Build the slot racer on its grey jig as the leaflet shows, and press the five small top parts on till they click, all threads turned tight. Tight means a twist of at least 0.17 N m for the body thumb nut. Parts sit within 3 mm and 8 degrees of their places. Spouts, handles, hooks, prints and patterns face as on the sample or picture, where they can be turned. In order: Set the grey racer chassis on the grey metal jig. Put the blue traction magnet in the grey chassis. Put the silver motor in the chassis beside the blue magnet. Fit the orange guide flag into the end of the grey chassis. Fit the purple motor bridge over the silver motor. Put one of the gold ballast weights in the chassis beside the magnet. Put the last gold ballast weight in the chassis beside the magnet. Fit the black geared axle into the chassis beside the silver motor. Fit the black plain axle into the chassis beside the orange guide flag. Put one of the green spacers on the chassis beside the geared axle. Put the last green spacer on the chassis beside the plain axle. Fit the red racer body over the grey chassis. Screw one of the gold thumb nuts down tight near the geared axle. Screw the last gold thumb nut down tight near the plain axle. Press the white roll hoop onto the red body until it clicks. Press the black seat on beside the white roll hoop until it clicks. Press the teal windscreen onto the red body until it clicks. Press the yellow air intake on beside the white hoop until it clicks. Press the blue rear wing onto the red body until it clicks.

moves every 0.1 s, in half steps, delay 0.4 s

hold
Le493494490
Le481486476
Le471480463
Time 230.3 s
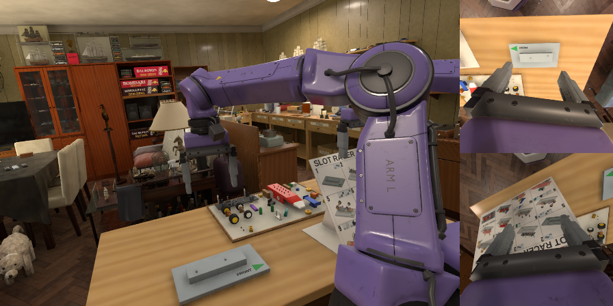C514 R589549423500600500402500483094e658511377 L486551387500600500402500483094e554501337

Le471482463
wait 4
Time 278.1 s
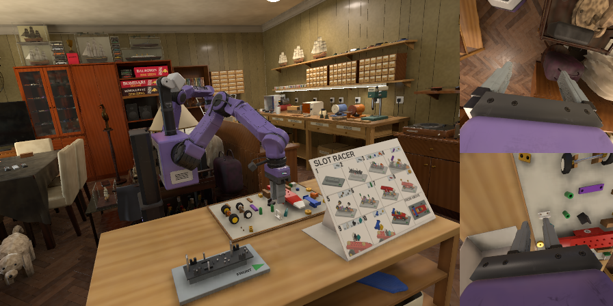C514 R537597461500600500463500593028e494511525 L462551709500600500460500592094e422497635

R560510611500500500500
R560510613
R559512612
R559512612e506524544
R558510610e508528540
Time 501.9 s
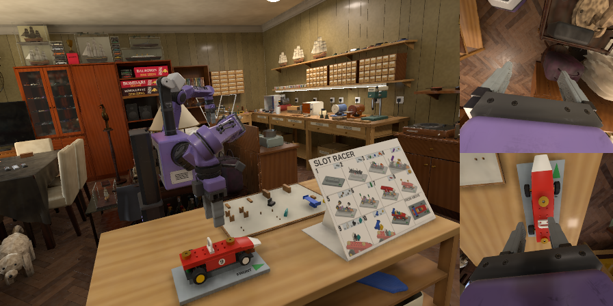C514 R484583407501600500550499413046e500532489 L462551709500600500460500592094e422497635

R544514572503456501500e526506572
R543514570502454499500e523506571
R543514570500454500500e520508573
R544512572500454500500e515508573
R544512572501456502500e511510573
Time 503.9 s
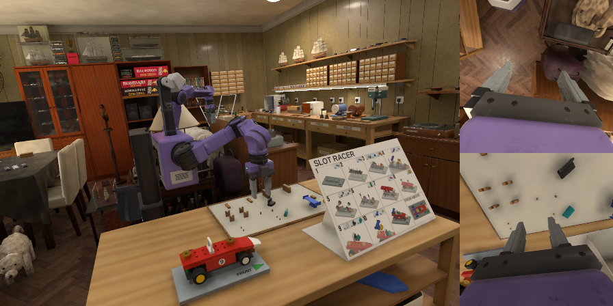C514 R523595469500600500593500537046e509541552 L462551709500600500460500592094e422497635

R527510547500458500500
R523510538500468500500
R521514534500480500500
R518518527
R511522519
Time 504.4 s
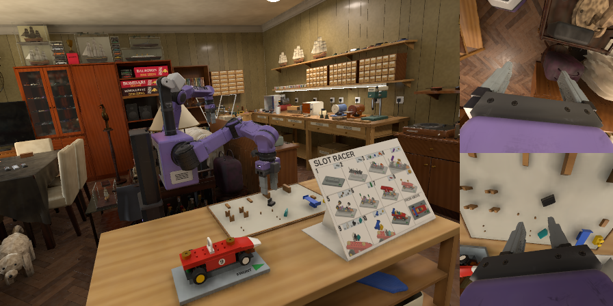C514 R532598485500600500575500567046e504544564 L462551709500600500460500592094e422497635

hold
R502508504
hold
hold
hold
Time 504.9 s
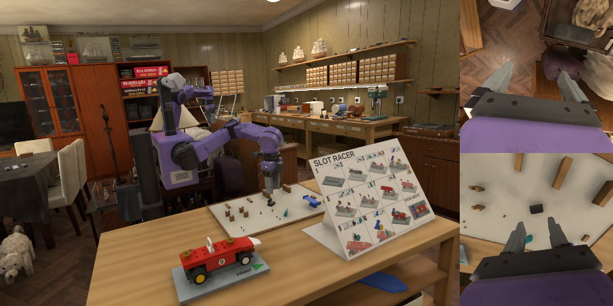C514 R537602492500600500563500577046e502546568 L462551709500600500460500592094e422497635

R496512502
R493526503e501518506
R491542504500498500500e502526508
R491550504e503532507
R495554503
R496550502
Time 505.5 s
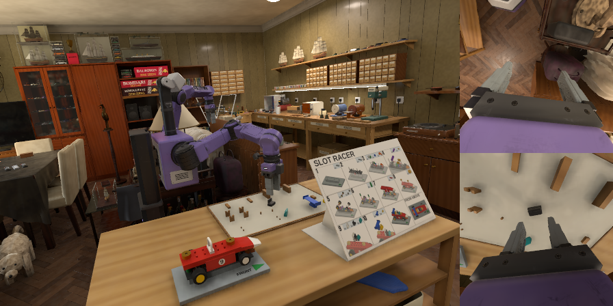C514 R537604493500600500563500577046e502546569 L462551709500600500460500592094e422497635

R498540501
R500528500
hold
R500506500
hold
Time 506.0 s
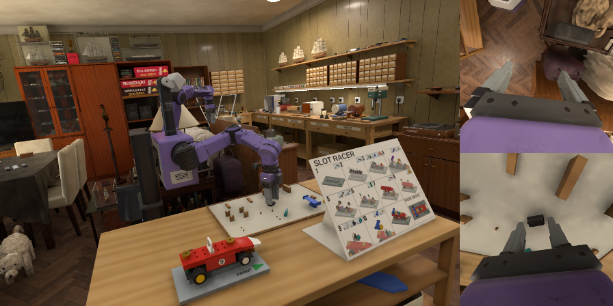C514 R535615493500600500563500578046e502552570 L462551709500600500460500592094e422497635

R498500501500500500476
hold
R500500500
hold
R500498500
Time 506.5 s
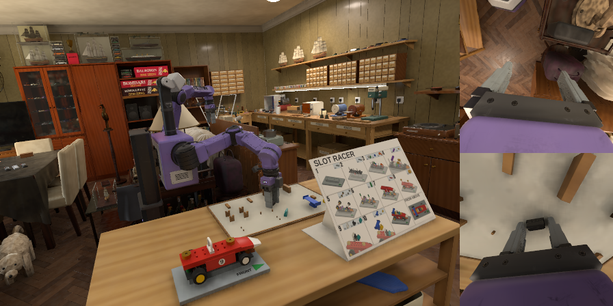C514 R535618493500600500563500578043e503554570 L462551709500600500460500592094e422497635

R499488498
R499476498
R497460493e500486496
R491450486e502482490
R483456470500492500500e509484482
R475470454500484500500e519490471
R461478430501474502500e531492454
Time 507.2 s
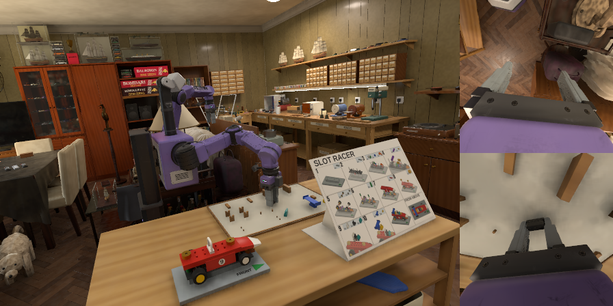C514 R535616493500600500563500578033e502553570 L462551709500600500460500592094e422497635

R452480410500470500500e540498436
R442478395500466500500e546498420
R439476387500464500500e546502411
R435476385498462501500e542500399
R434476383498462501500e535500394
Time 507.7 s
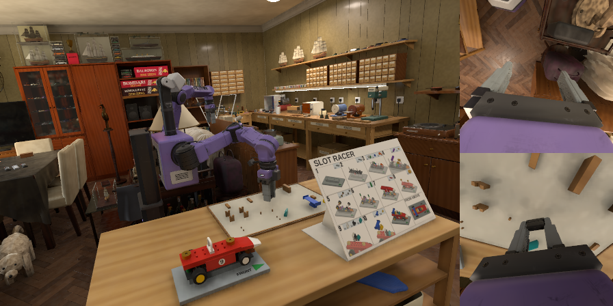C514 R531607486500600500556500583033e505550565 L462551709500600500460500592094e421497635

R434476383498462501500e528498389
R437476384498462501500e519496384
R437476384498462501500e511498381
R437476384497462499500e501498379
R436474382497462499500e492496377
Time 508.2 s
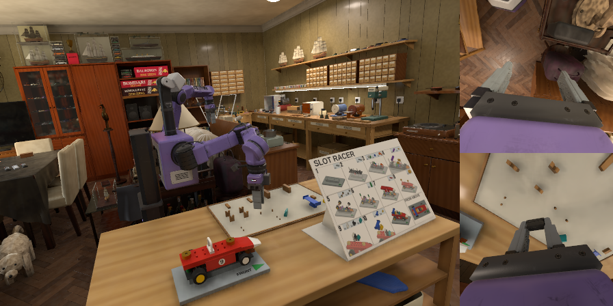C514 R517602461500600501531499595033e515549544 L462551709500600500460500592094e422497635

R437474384499462498500e482498375
R437476384500462500500
R438478386498462501500
R446480397497464499500
R454482415497466499500
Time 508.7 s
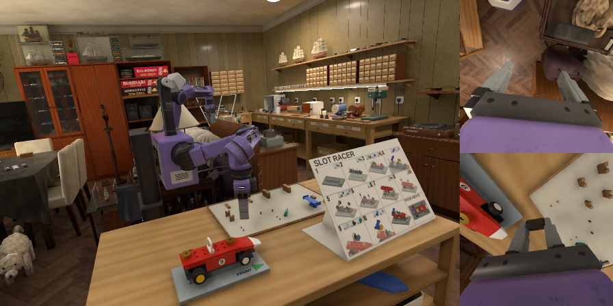C514 R503596435499600501501499600033e517548517 L462551709500600500460500592094e421497635

R468488438497472499500
R476494451497478499500
R483504460e479512461
R482516462500494500500
R487526473
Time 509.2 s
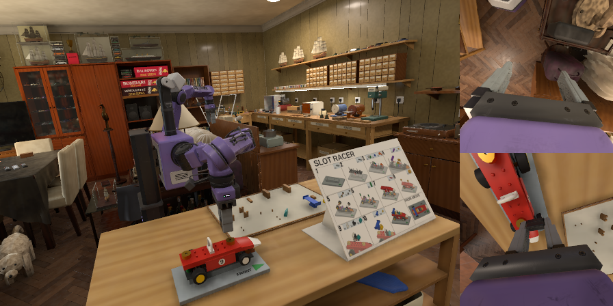C514 R489592411499600501473499596033e508546492 L462551709500600500460500592094e421497635

R492530484
R497520495
hold
hold
R500500500
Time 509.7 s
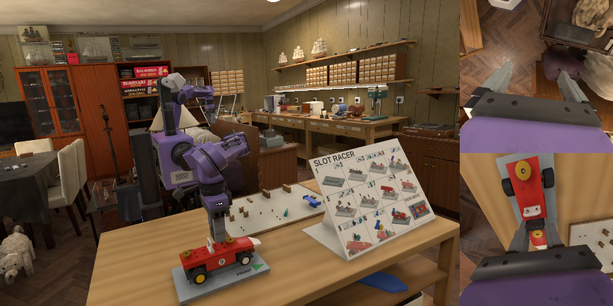C514 R484593401499600501463499593033e503548482 L462551709500600500460500592094e421497635

hold
R500502500
R501506502498498501500
R501512502498496501500
R501514502
R500514500
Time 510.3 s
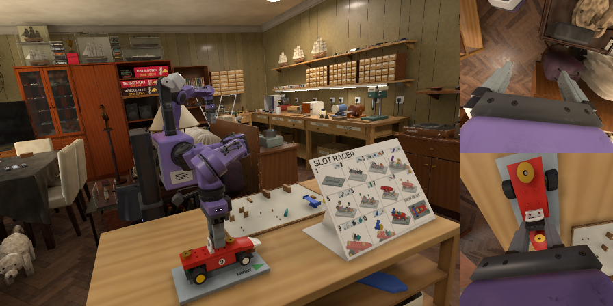C514 R484596401499600500463499593033e503549482 L462551709500600500460500592094e421497635

R500514500
R500518500
R498524501
R499528498
R499532498
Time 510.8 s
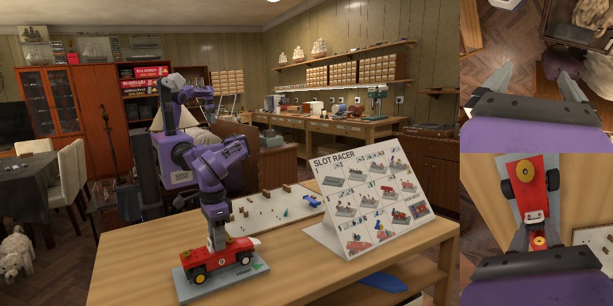C514 R484598401499600500462500592033e504550483 L462551709500600500460500592094e421497635

R499538498
R499540498
hold
R499528498
R499520498e500510496
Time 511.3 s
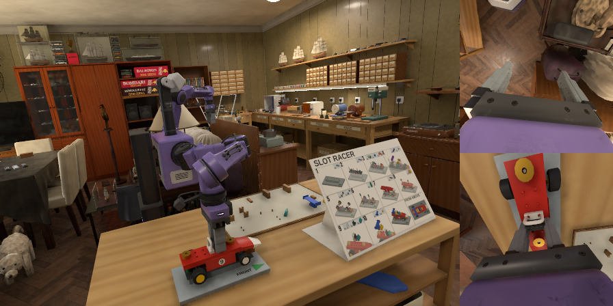C514 R484600401499600498461502592033e504551483 L462551710500600500460500592094e422497635

R499510498
R499504498
R497502499
hold
hold
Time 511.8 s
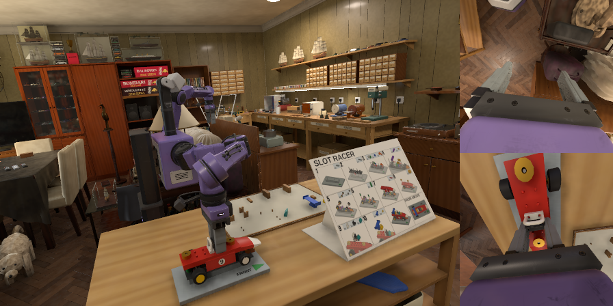C514 R484600401499600498461501592033e504551483 L462551710500600500460500592094e422497635

hold
R497496499
R497492499
R500492500
hold
R499494503
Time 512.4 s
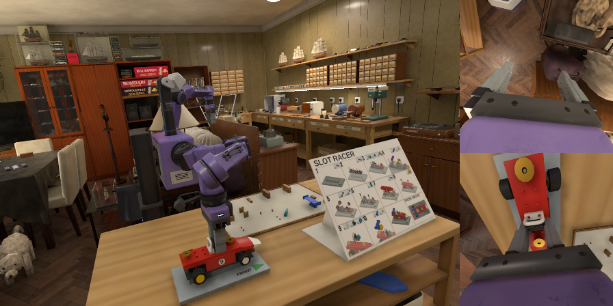C514 R484600401499600499461500592033e504552483 L462551709500600500460500592094e422497635

hold
hold
hold
R498502501
R498506501
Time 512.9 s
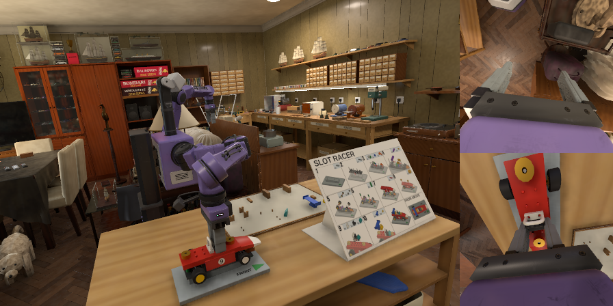C514 R484599401499600500461500592033e504551482 L462551709500600500460500592094e422497635

hold
R498502501500500500510
R500502500502500499506
R500500500
R500488500
R500474500
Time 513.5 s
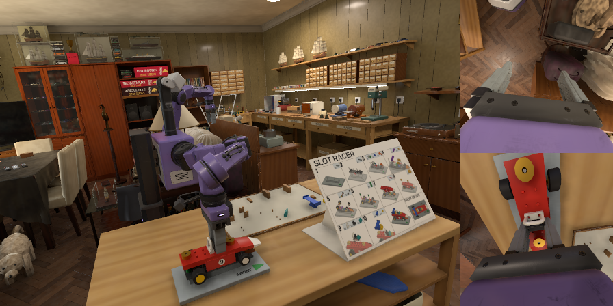C514 R484600401499600499461500592036e504551483 L462551709500600500460500592094e422497635

R500456500
R501446502
R507440510
R516444519500502500507e503476516
R529464533500508500500e518488532
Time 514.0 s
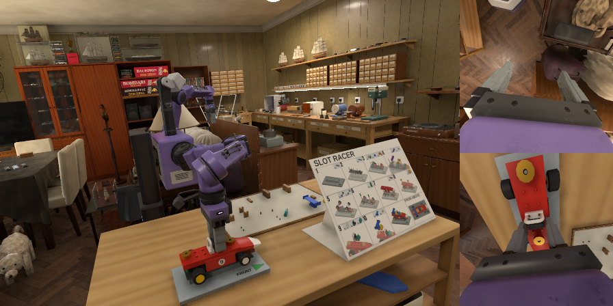C514 R484597401499600500461500592039e504550482 L462551709500600500460500592094e422497635

R541490547500516500500
R559510567500524500500
R572518583500528500500
R581520594500530500500e545504596
R583520598502530499500e538508602
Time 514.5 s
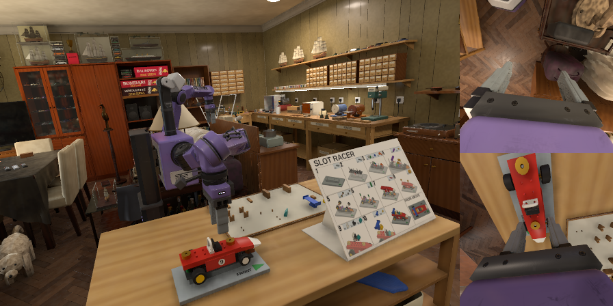C514 R487586405499600500464500593046e504545485 L462551709500600500460500592094e422497635

R583520598502530499500e530508599
R583520598502530499500e522504600
R585522597502530499500e514502598
R586520598502530499500e508504598
R586520598500530500500
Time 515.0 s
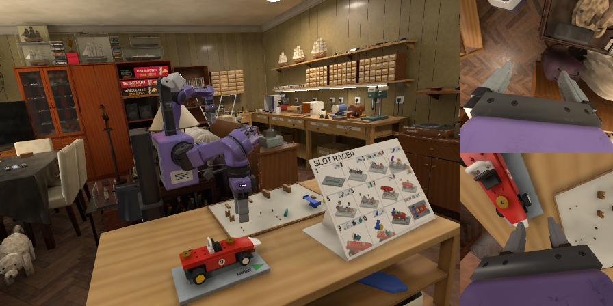C514 R504590424499600499485501599046e513546505 L462551709500600500460500592094e422497635

R584520599500528500500
R583522598502528499500e491500582
R582520596502530499500e488502575
R576518588502528499500e487504564
R567516579502526499500e487504555
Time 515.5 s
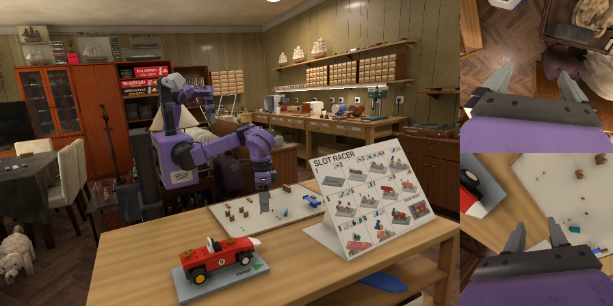C514 R523595446499600499509501600046e517547527 L462551709500600500460500592094e422497635

R552516561502520499500
R539516543500514500500
R524520526500508500500
R514522515
R506516508
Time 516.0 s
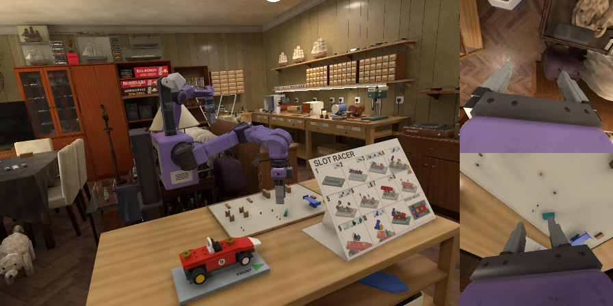C514 R541599466500600500530500595046e514548544 L462551709500600500460500592094e421498635

hold
R501502502
R500500500
hold
R500502500
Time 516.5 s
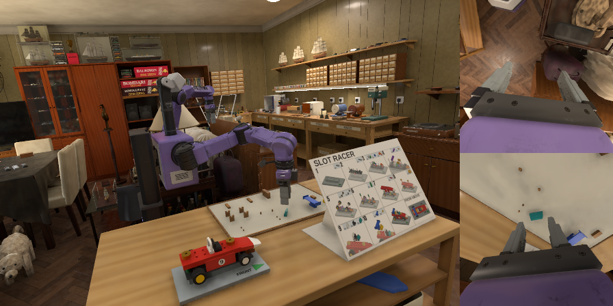C514 R545604471499600500535500594046e514549548 L462551709500600500460500592094e422497635

R496510500
R492522502
R490536503
R490548503e503528507
R492550502e504530505
R496546500500498500500e505532502
R498536501
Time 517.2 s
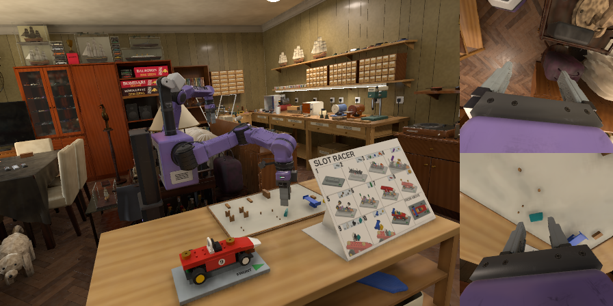C514 R545605471500600500535500594046e514550549 L462551709500600500460500592094e422497635

R500528500
hold
R500506500
hold
R500500500500500500476
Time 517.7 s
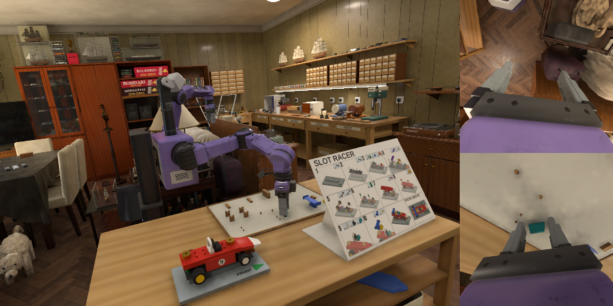C514 R543615471500600500534500594046e514556550 L462551709500600500460500592094e422497635

hold
hold
hold
R497498499
R497488499
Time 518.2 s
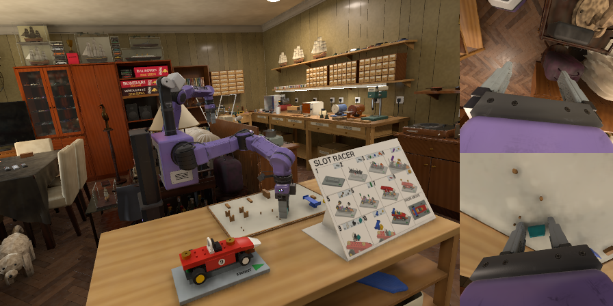C514 R543618471500600500534500594034e515557550 L462551709500600500460500592094e422497635

R497476499
R498460496
R494452492500502500500e498476492
R488458484500510500500e500478487
R482472477500520500500e503486483
R477484471501532502500e505486478
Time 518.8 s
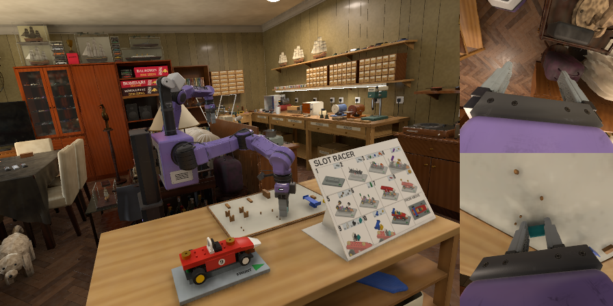C514 R543616471500600500534500594033e514556550 L462551709500600500460500592094e422497635

R475488468500540500500e506488475
R471488463500544500500e505486473
R467488460500544500500e506488471
R466488457500544500500e506488466
R465488455500544500500e506490466
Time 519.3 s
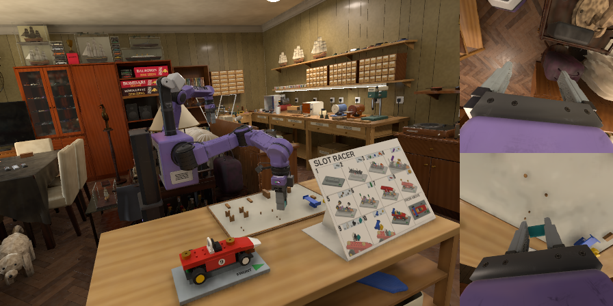C514 R540608467499600500544500590033e514551547 L462551709500600500460500592094e421497635

R465488455500544500500e505488464
R465486455500544500500e504488462
R466486457500544500500e502488463
R466486457498546501500e501488462
R466486457498546501500e501488462
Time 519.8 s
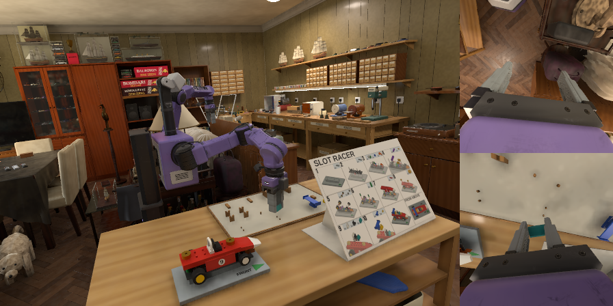C514 R533605458500600501572500570033e516548540 L462551709500600500460500592094e422497635

R465486455500544500500e500488460
R465488455500544500500e500490458
R465488455500544500500e498490459
R466488457498544501500e496490460
R466486457500544500500e495488458
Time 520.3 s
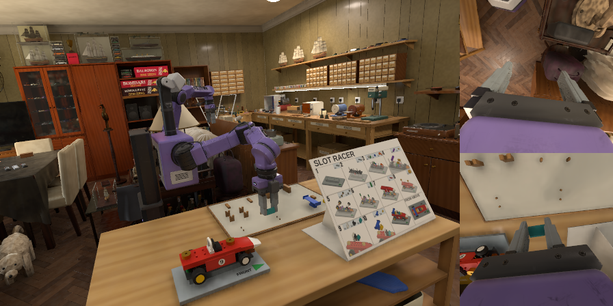C514 R525602448500600501592500540033e516545532 L462551709500600500460500592094e421497635

R465486455500544500500e494490456
R465486455500546500500
R465488455497546499500
R465486455497544499500
R466486457500544500500
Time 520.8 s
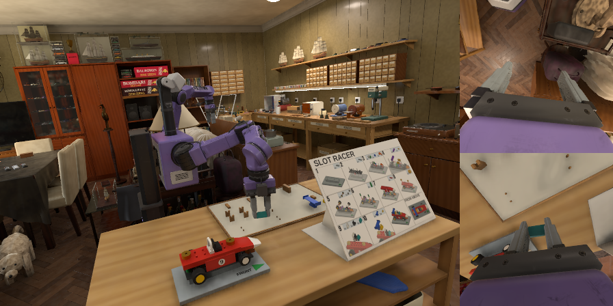C514 R517599438500600501600500507033e516543522 L462551709500600500460500592094e421497635

R466486457500544500500e489494454
R465488455500544500500e489498454
R465488455498544501500e487498455
R465488455500544500500e483494455
R466486457500544500500e481494456
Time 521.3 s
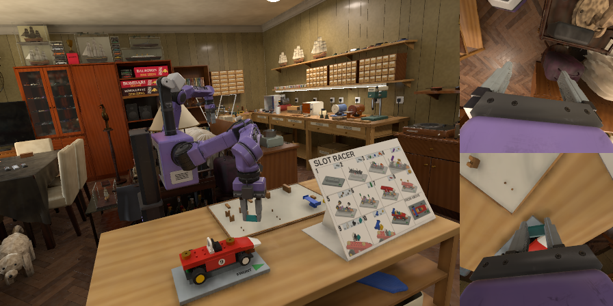C514 R509596428500600500596500472033e513540512 L462551709500600500460500592094e422497635

R466486457500544500500
R466486457498544501500
R467490460498546501500
R473490467497546499500
R481494476499544498500e488498475
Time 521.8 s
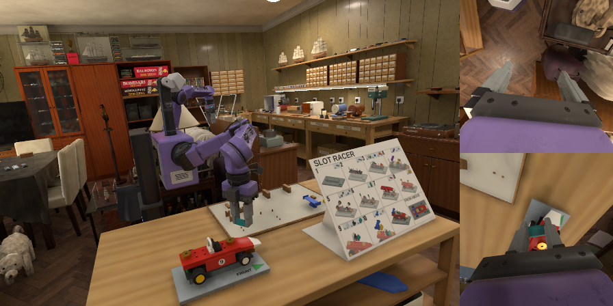C514 R501593418500600501580500440033e510538501 L462551709500600500460500592094e422497635

R488494484500542500500e491500482
R486498485500534500500e491502482
R483500479500526500500e487502477
R477506471e486508471
R475516468
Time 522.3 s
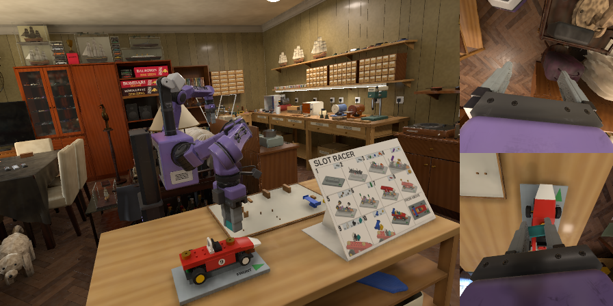C514 R495591410501600500554500416033e505537493 L462551709500600500460500592094e421497635

R481524476
R489528487
R496520497
hold
R500502500
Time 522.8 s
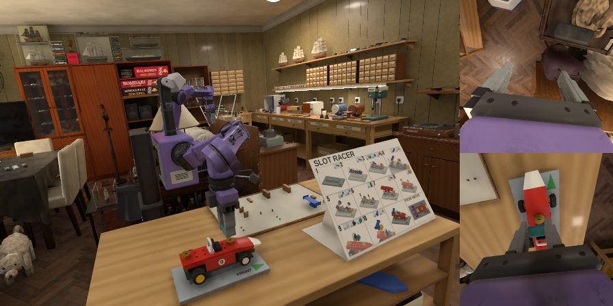C514 R491592405501600500538500408033e502538487 L462551709500600500460500592094e422497635

hold
hold
R499506498500502500500
R497512499
R497516499
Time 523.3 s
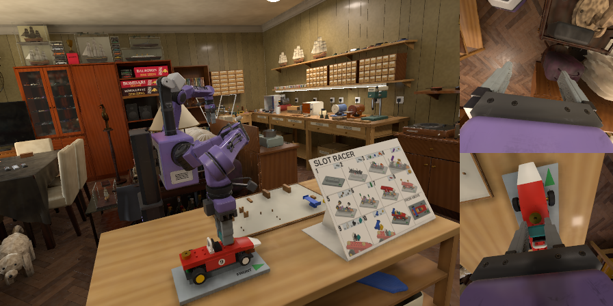C514 R489596403501600500538500408033e502540486 L462551709500600500460500592094e422497635

R499516498
R500516500
R500516500
R500524500
R501526497
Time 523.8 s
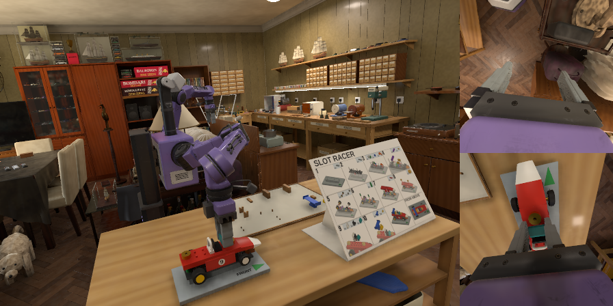C514 R489598403501600500538500407033e502540485 L462551709500600500460500592094e422497635

R501532497
R501538497
hold
hold
R501526497
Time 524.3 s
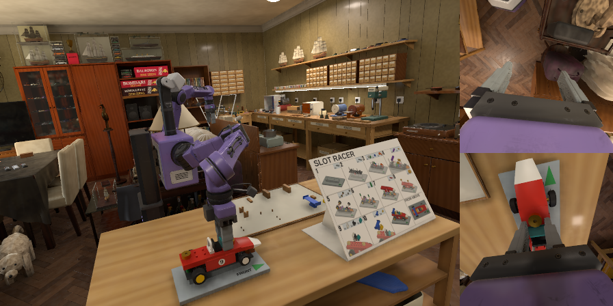C514 R489600403500600499538499407033e503541485 L462551709500600500460500592094e422497635

R501518497
R501508497
R501502497e499502498
R501500497e501504497
hold
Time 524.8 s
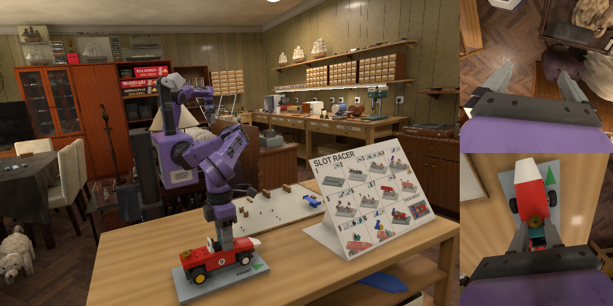C514 R489600403500600499538499407033e503542485 L462551710500600500460500592094e422497635

hold
hold
hold
R502496499
R502490499
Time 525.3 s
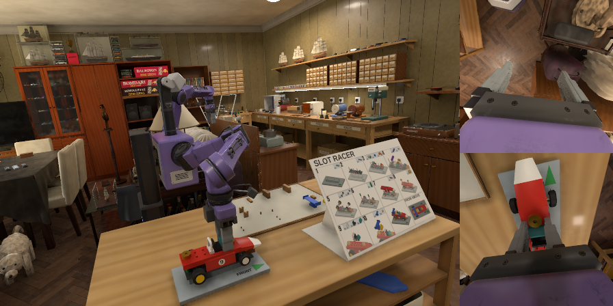C514 R489600403500600500538500407033e503542485 L462551709500600500460500592094e421497635

hold
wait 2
R500500500
R500504500
R500506500
R500502500500500500510
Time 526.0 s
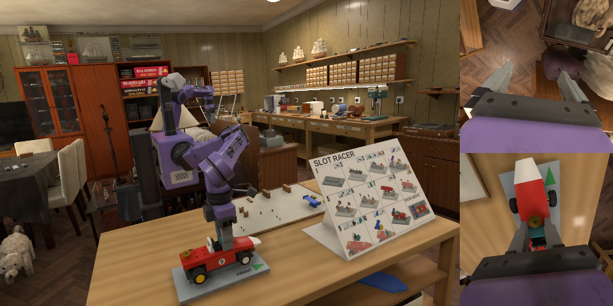C514 R489600403501600501537501407033e502541485 L462551708500600500460500592094e422497635

R500502500500500500506
hold
hold
R500498500
R500488500
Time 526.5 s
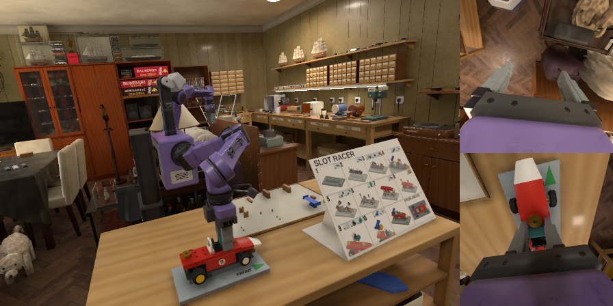C514 R489600403500600500538500407035e503542485 L462551709500600500460500592094e422497635

R500474500
R500458500
R500446500
R503438507e493476508
R513440518500500500507e501476520
R536462547e520482546
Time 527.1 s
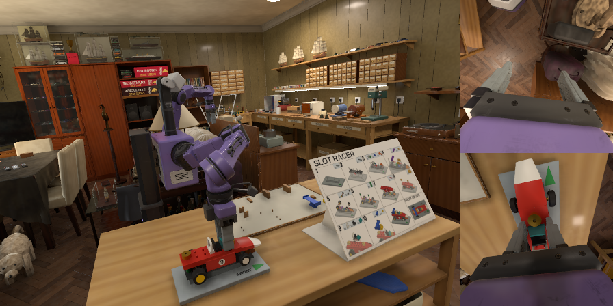C514 R489598403500600500538500407039e502541485 L462551709500600500460500592094e422497635

R556488573500498500500e536488574
R570506595500496500500e545496594
R576512601e543500602
R578514602502496499500e536502602
R578516602502496499500e528504600
